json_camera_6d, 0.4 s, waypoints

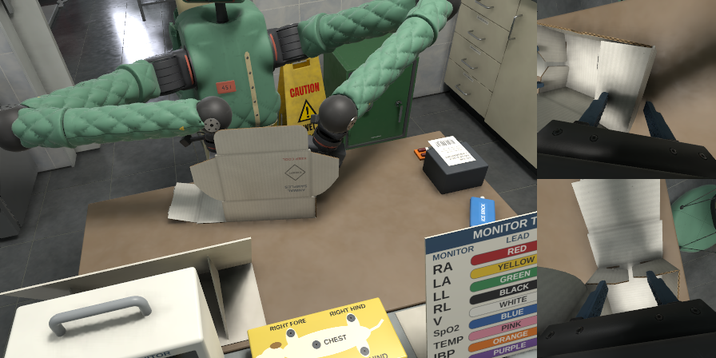R -111 7 1132, 8 75 66, -5 -66 75, 68. L 106 0 1116, -26 72 65, 97 20 16, 62. Base. Camera 832, -8 -74 -67
{"right": {"position": [-0.111, 0.007, 1.132], "rotation": [-0.995, 0.096, 0.018, -0.050, -0.657, 0.752], "gripper": 0.068}, "left": {"position": [0.106, 0.000, 1.116], "rotation": [0.018, -0.668, 0.744, 0.966, 0.204, 0.160], "gripper": 0.062}, "base": [0.000, 0.000, 0.000]}

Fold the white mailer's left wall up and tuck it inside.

{"right": {"position": [-0.113, 0.015, 1.141], "rotation": [-0.995, 0.097, 0.019, -0.051, -0.665, 0.745], "gripper": 0.069}, "left": {"position": [0.093, 0.010, 1.124], "rotation": [0.016, -0.667, 0.745, 0.999, 0.041, 0.015], "gripper": 0.062}, "base": [0.000, 0.000, 0.001]}
